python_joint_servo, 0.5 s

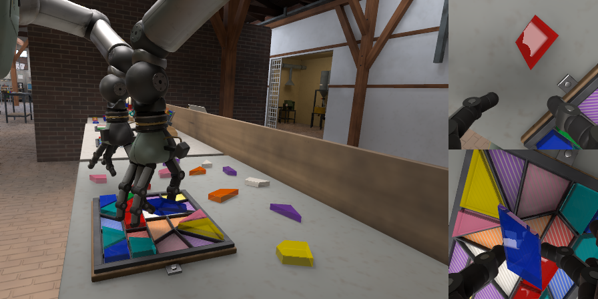R joints 97 14 -119 128 -67 -16 1, 353 -70 78, 11 -3 -99, -94 -33 -9, 33, tips 0 -27 144, 23 77 145, 0 24 146, -23 78 145. L joints 95 48 -124 135 -65 -22 -70, 346 220 63, 6 1 -100, 47 -88 2, 53, tips 0 36 145, 23 -103 129, 0 -35 146, -23 -102 129. Torso joints 852. Base. Camera 155 -595 298, 54 82 -19, 84 -54 5
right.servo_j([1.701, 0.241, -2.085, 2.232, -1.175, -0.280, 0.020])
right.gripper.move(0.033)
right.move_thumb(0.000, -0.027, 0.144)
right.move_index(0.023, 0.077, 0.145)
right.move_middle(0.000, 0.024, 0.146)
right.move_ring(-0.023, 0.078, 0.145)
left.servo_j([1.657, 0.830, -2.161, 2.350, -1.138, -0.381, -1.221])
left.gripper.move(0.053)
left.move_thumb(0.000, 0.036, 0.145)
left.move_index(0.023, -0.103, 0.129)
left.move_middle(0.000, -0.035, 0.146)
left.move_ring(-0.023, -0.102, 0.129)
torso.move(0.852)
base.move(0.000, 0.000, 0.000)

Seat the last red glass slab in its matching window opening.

right.servo_j([1.678, -0.168, -2.091, 2.281, -1.237, -0.356, 0.956])
right.gripper.move(0.019)
right.move_thumb(0.000, -0.016, 0.141)
right.move_index(0.023, 0.078, 0.145)
right.move_middle(0.000, 0.009, 0.142)
right.move_ring(-0.023, 0.077, 0.145)
left.servo_j([1.656, 0.801, -2.152, 2.110, -1.112, -0.225, -1.928])
left.move_middle(0.000, -0.034, 0.146)
left.move_ring(-0.023, -0.102, 0.130)
torso.move(0.854)
